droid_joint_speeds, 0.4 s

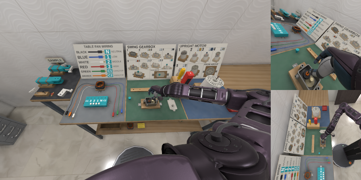R joints 40 78 -69 124 38 -34 62, 423 -224 939, 5 27 -96, 99 14 9, 10, tips 13 23 104, 13 56 105, 6 37 62, -8 33 55, -18 32 50. Torso joints 736. Base. Head -17 52. Camera 122 -25 1450, 59 -18 -79, -29 -96 0

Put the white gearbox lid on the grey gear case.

[0.03, 0.03, 0.01, 0.03, 0.08, 0.00, -0.05, 0.87, 0.000, 0.000, 0.000, 0.000, 0.000, 0.000, 0.000, 0.000, 0.000, 0.000, 0.000, 0.000, 0.000, 0.000, 0.000, 0.000, 0.000, 0.000, 0.000, 0.00, 0.00]
